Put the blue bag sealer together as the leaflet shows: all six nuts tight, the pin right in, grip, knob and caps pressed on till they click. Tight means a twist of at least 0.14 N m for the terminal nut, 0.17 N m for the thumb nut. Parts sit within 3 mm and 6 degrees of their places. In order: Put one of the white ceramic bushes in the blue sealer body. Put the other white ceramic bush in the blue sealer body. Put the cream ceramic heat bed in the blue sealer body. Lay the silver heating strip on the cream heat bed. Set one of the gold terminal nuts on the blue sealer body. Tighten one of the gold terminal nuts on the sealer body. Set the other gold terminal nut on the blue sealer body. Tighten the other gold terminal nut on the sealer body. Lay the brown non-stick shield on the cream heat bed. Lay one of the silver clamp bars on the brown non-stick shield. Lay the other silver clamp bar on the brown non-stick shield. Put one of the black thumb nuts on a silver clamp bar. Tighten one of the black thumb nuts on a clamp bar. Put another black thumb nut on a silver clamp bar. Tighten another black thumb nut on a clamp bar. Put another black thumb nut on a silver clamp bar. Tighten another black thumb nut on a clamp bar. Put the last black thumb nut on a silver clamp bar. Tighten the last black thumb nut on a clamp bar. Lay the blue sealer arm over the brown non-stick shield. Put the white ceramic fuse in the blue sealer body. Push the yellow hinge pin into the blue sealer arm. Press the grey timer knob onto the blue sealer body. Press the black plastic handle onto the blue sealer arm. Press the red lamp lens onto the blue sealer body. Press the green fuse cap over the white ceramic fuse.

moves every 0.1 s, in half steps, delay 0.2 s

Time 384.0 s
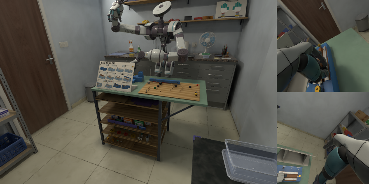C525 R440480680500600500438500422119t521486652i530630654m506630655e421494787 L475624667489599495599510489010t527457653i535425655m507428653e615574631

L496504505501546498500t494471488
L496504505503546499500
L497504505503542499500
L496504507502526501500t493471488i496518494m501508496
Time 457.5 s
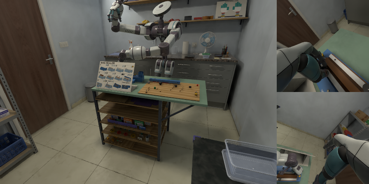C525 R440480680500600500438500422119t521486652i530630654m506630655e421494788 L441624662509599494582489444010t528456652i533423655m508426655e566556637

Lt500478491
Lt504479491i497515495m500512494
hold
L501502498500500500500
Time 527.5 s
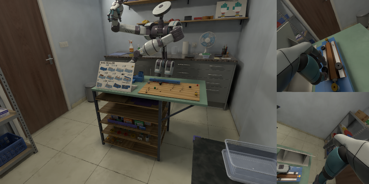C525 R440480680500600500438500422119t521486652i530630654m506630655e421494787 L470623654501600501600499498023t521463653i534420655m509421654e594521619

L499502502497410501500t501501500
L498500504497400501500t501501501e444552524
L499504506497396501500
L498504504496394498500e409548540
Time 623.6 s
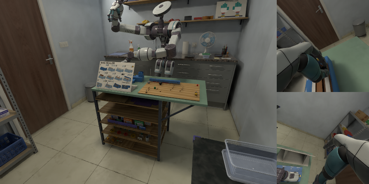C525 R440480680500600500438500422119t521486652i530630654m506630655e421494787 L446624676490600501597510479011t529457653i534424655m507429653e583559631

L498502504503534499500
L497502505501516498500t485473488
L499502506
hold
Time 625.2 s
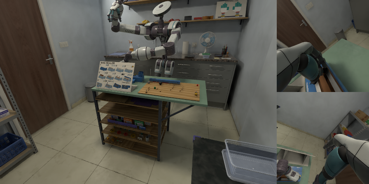C525 R440480680500600500438500422119t521486652i530630654m506630655e421494788 L445623676490599505586511449000t511444647i533430653m508429653e579555630

Lt507521505i501489502m500489502
Lt508520505i501489502
Li500493501m501498501
L497500501t502501501i500498500m501500500
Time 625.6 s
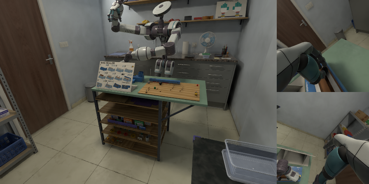C525 R440480680500600500438500422119t521486652i530630654m506630655e421494787 L446624676491599505586510449023t519463652i534421655m508419655e580555630

Lt499497500i500502500m500501500
hold
Lt499498500
Lt499498500m500501500
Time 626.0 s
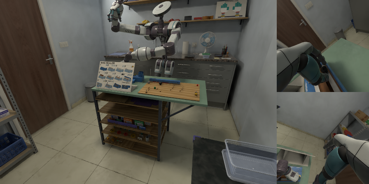C525 R440480680500600500438500422119t521486652i530630654m506630655e421494787 L446624676491599505586510449029t522467654i534418655m509418655e579555631

hold
Lt500501500i500499500m500499500
Lt500505500i500495500m500495500
Lt500508500i500492500m500492500
Lt500510500i500490500m500490500
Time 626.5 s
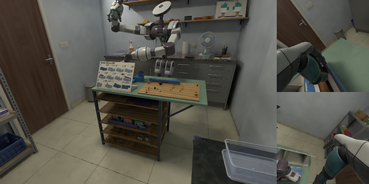C525 R440480680500600500438500422119t521486652i530630654m506630655e421494787 L446624676491599505586510449026t521465653i534419655m509419655e579555631

Lt500509500i500491500m500492500
hold
Lt500504500
Lt499503500
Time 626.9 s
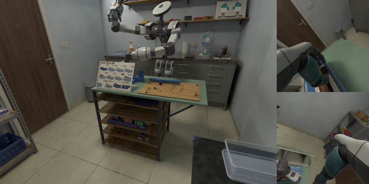C525 R440480680500600500438500422119t521486652i530630654m506630655e421494788 L446624676491599505586510449048t522476653i534407655m509408655e579555631

hold
Lm500500499
L500498500t499502499
L499482502501502498500
L505464503
L533454505502490501500t500499500
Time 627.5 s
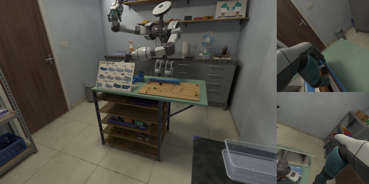C525 R440480680500600500438500422119t521486652i530630654m506630655e421494788 L446624676491600505586510449052t522479653i534406655m509407654e579555631

L571462506500478500500
L602480506500468500500
L618496509500462500500
L626508511502458501500
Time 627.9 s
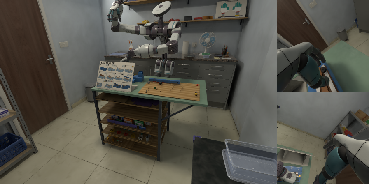C525 R440480680500600500438500422119t521486652i530630654m506630655e421494788 L456616677491600504590510458052t521478653i534406655m509407654e587551626

L624508510502458501500
L623508504501458498500
L622508502499456497500e613532511
L622508493499456497500e613524515
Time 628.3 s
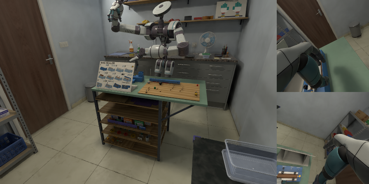C525 R440480680500600500438500422119t521486652i530630654m506630655e421494788 L482616679489599501599511488051t521478653i534406655m509407654e613556623

L622510482501456498500e613518520
L621510468502454496500e612508522
L617512457501452494500e607500523
L608510444501452494500e601488525
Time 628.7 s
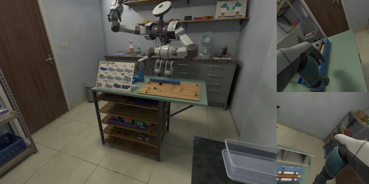C525 R440480680500600500438500422119t521486652i530630654m506630655e421494788 L508618676489599499597511521051t521478653i534406655m509407654e638562626

L603512435501454494500e596478523
L598514423501454494500e588470521
L590512413503454495500e580464519
L581510404503456495500e569460518
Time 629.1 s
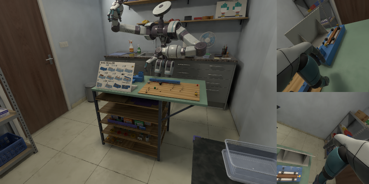C525 R440480680500600500438500422119t521486652i530630654m506630655e421494788 L531620664493600497585508553051t521478653i534406655m509407654e661560632

L580512401504458493500e561460517
L576510399503458495500e554460518
L575508401503458495500e546464516
L567506408503462495500e536468513
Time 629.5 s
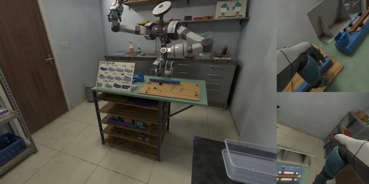C525 R440480680500600500438500422119t521486652i530630654m506630655e421494787 L549622644496600498564503577051t521478653i534406655m509407654e677551636

L560510423503466495500e528476511
L543504439500474496500e519482507
L530504461499484497500
L514504485
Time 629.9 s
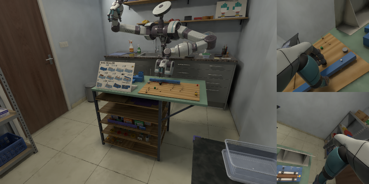C525 R440480680500600500438500422119t521486652i530630654m506630655e421494788 L563623625499600500540500591051t521478653i534406655m509407654e686544639

L503500495
hold
hold
L502516501t500499500i500503499m500501500
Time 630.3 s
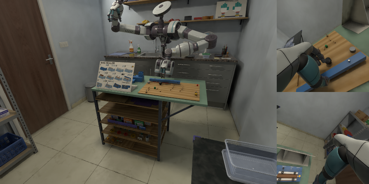C525 R440480680500600500438500422119t521486652i530630654m506630655e421494788 L565623622500600500536500593051t521478653i534406655m509407654e688542640

L504532502t500496500i500506499m500504500
L505548504i500505500
L505552504t500496500i500504500m500504500
L503544504t500497500i500504500m500504500
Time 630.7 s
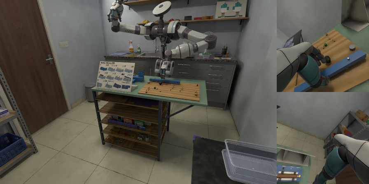C525 R440480680500600500438500422119t521486652i530630654m506630655e421494788 L566628622500600500536500593046t522476653i534410654m509409654e688544640

L502530501500498500500t500497500i500505500m500504500
L502516501t500497500m500504500
Lt500497500i500504500m500504500
Lt500497500i500504500m500504500
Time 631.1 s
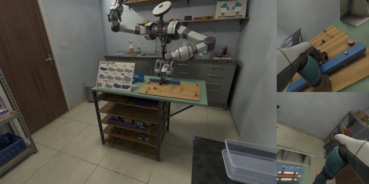C525 R440480680500600500438500422119t521486652i530630654m506630655e421494788 L566636623500600500536500593037t522472653i534415654m509414654e687547640

Lt500497500i500504500m500504500
Lt500497500i500499500m500504500
Lt500497500m500504500
Lt499496500m500499500
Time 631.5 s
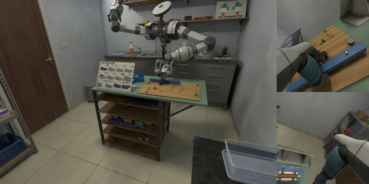C525 R440480680500600500438500422119t521486652i530630654m506630655e421494788 L566636623500600500536500593029t522468653i534419655m509419654e687548640

Lm500499500
Lt500496500
Lt500496500
Lt500496499i499502499m500503499
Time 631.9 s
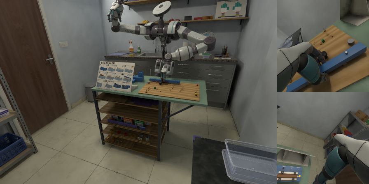C525 R440480680500600500438500422119t521486652i530630654m506630655e421494788 L566636623500600500536500593027t521465653i534417655m509418655e687548640

Lt501486496i499508498m500509497
Lt503475491i498513496m499515494
Lt503472490i498514496m499516493
Lt503472490i498514496
hold
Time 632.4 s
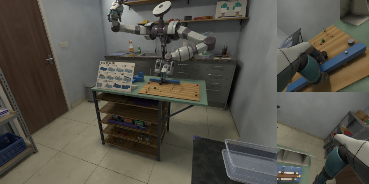C525 R440480680500600500438500422119t521486652i530630654m506630655e421494788 L566636623500600500536500593023t522462652i533419654m509419655e687548640

hold
L500498500
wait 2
L498476499
L498454499
L494426499
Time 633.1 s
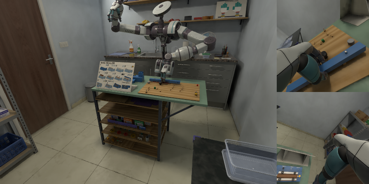C525 R440480680500600500438500422119t521486652i530630654m506630655e421494788 L567636623500600500536500593022t522462652i533419654m509419654e687547640

L487410500e501466489
L467404504
L444412506
L420434510
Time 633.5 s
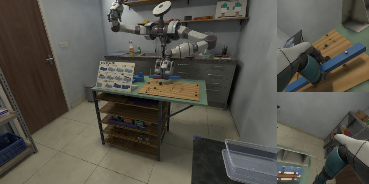C525 R440480680500600500438500422119t521486652i530630654m506630655e421494788 L565623623500600500536500593022t521462652i533419654m509419654e688543639

L403456511500498500500
L394476512e387546458
L391490513500498500500e381544461
L389496517e379542470
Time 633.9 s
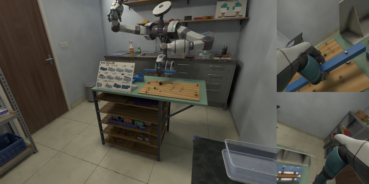C525 R440480680500600500438500422119t521486652i530630654m506630655e422494788 L550608624500600500535500594022t521462652i533419654m509419654e674547633

L391496522500498500500e379540478
L395496528e381534484
L397498532e382532491
L398498539e382530495
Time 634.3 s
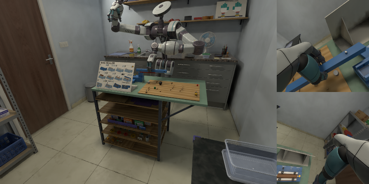C525 R440480680500600500438500422119t521486652i530630654m506630655e422494787 L527607628500600501534499594022t521462652i533419654m509419654e649556626

L400496545497498501500e383524503
L404498551t502473490e385522508
L406496554500498500500e386518513
L410498561e388518519
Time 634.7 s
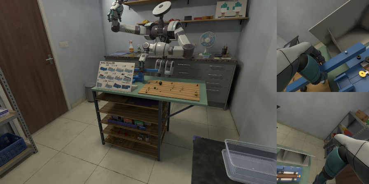C525 R440480680500600500438500422119t521486652i530630654m506630655e421494787 L505607636500600500533500594022t521462652i533419654m509419654e623562625

L411496563e392516525
L413496564e395512528
L415496565499498502500e397510532
L421504561e405510536
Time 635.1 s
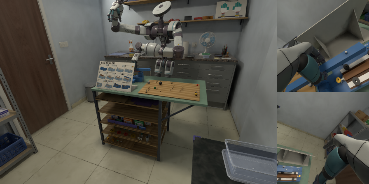C525 R440480680500600500438500422119t521486652i530630654m506630655e421494787 L485606648501600501532499595022t521462652i533419654m509419654e599566629

L432512553e420510536
L457522533500500500500e454512526
L484528514e484514514
L499520502e502510505
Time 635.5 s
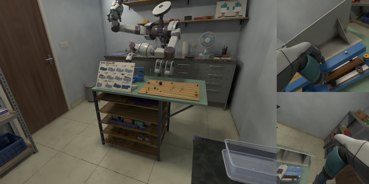C525 R440480680500600500438500422119t521486652i530630654m506630655e421494787 L468608661501600500531499595022t521462652i533419654m509419654e579568636

L503506499e503504499
L501496498e503498499
Le502500501
hold
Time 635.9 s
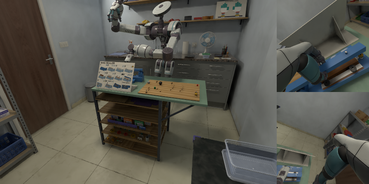C525 R440480680500600500438500422119t521486652i530630654m506630655e421494787 L466611663501600500531499595022t521462652i533419654m509419654e577570638

hold
L499502502
L497502501
L497504501
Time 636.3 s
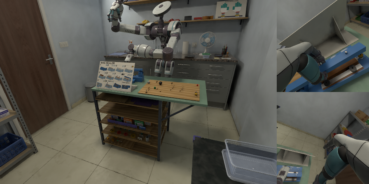C525 R440480680500600500438500422119t521486652i530630654m506630655e421494788 L466612663501600501531499595022t521462652i533419654m509419654e577570639

L499508502
L499510502
L500510500
L500510500
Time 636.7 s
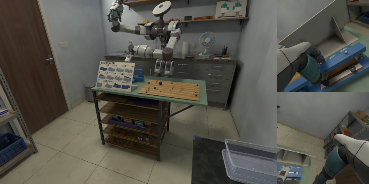C525 R440480680500600500438500422119t521486652i530630654m506630655e421494788 L466613663501600501531499595022t521462652i533419654m509419654e577571639

L502510501
L502510501
L500510500
L500510500
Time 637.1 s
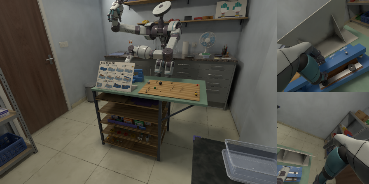C525 R440480680500600500438500422119t521486652i530630654m506630655e421494788 L466615663501600500531499595022t521462652i533419654m509419654e577572640

L499510502
L500498500t501473490i499513496
hold
hold
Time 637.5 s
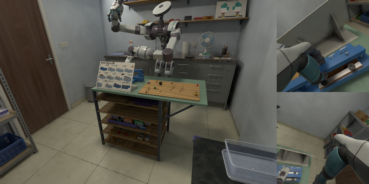C525 R440480680500600500438500422119t521486652i530630654m506630655e422494788 L466617663501600500531499595022t521462652i533419654m509420654e578572640

hold
hold
hold
L502500501
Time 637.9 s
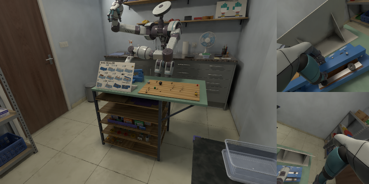C525 R440480680500600500438500422119t521486652i530630654m506630655e421494788 L466617663501600500531499595022t521462652i533419654m509420654e578573640

L502500501501502503500
L502502501
L502506501
L500498500
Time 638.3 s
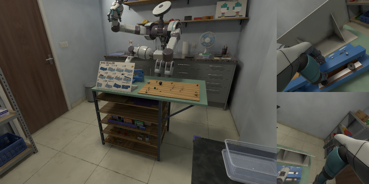C525 R440480680500600500438500422119t521486652i530630654m506630655e421494788 L466617663500600501532499595022t521462652i533419654m509420654e578573640

hold
hold
hold
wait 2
L502488501
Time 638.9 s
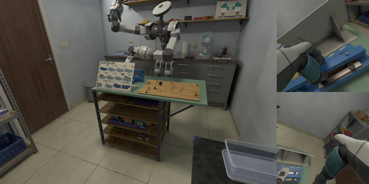C525 R440480680500600500438500422119t521486652i530630654m506630655e421494788 L466617663500600501532499595022t521462652i533419654m509420654e578573640

L502480501
L500476500
L500482500
L500488500
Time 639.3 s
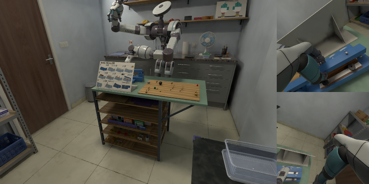C525 R440480680500600500438500422119t521486652i530630654m506630655e421494788 L466614663500600501532499595022t521462652i533419654m509419654e578572640

hold
hold
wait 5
L500500500499498502500
L500502500499496506500
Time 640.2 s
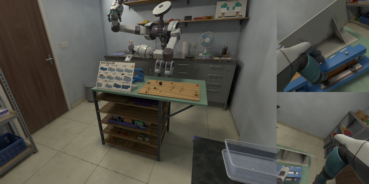C525 R440480680500600500438500422119t521486652i530630654m506630655e421494788 L466612663500600501532499595022t521462652i533419654m509419654e578572639

L501504498500498509500
L501504498
L501506498
L500510500
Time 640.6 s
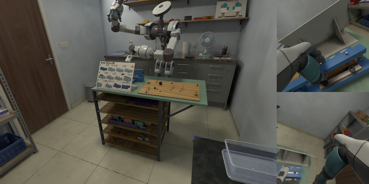C525 R440480680500600500438500422119t521486652i530630654m506630655e421494788 L466613663495600501530501595022t521462652i533419654m509419654e580573639

L500510500
L499508502
L500508500
L500510500
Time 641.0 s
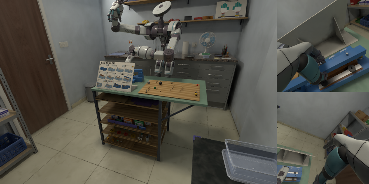C525 R440480680500600500438500422119t521486652i530630654m506630655e421494788 L466615663496600501530501595022t521462652i533419654m509419654e580574640

L500510500
L500510500
L500498500
hold
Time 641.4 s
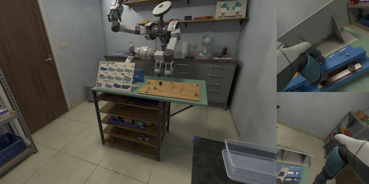C525 R440480680500600500438500422119t521486652i530630654m506630655e421494788 L466617663496600501530501595022t521462652i533419654m509419654e580575640

hold
hold
hold
hold
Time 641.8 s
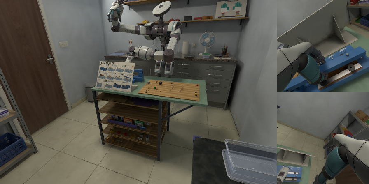C525 R440480680500600500438500422119t521486652i530630654m506630655e421494788 L466617663496600501530501595022t521462652i533419654m509419654e580575640

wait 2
L503500499
hold
L502500501
L501500503
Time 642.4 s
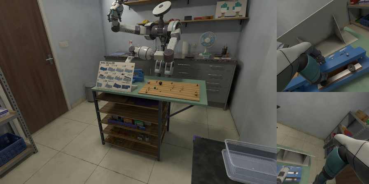C525 R440480680500600500438500422119t521486652i530630654m506630655e421494788 L466617663496600501530501595022t521462652i533419654m509419654e580575640

L500498504
L499498502
L496500500
L496500498
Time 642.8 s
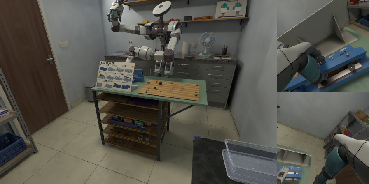C525 R440480680500600500438500422119t521486652i530630654m506630655e421494788 L466617663496600501530501595022t521462652i533419654m509419654e580575640

L499498497
L502498496
L502500496
hold
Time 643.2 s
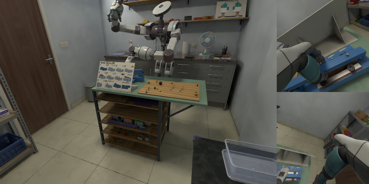C525 R440480680500600500438500422119t521486652i530630654m506630655e421494788 L465617663496600501530501595022t521462652i533419654m509419654e580575640

L503500499
L504498502
L503498504
L500500504
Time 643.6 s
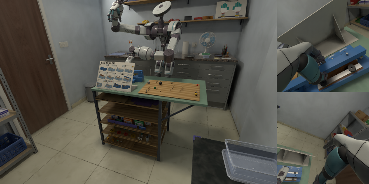C525 R440480680500600500438500422119t521486652i530630654m506630655e421494788 L466617663495600501530501595022t521462652i533419654m509419654e581575640

L498500504
L497500501
hold
L499498497
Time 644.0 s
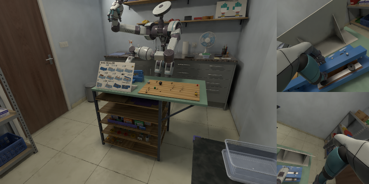C525 R440480680500600500438500422119t521486652i530630654m506630655e421494788 L466617663495600501530501595022t520462652i533420654m509419654e581575640

hold
hold
hold
L500500500500498500500
